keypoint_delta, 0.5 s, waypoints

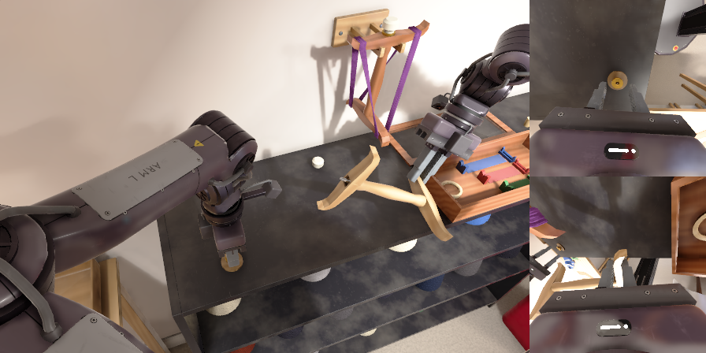R 305 534 483, -44 83 -34, 88 47 0, 14. L -77 592 351, 0 100 0, 27 0 -96, 41. Base. Camera 1661, -1 74 67, 100 2 0

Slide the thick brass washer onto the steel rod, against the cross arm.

R500500500512506500487493500 L500524501 B500500500
